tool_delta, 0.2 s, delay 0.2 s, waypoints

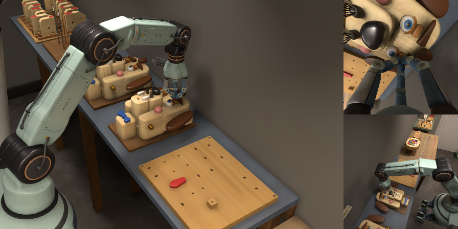R 27 833 1256, 0 100 0, 84 0 54, 0, tips 0 -7 147, 7 4 147, -7 4 147. Base. Camera 957, 1 59 80, 100 -2 0

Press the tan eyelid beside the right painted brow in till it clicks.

R500499524500500500501t500503498i496498498m503497498 B500500500
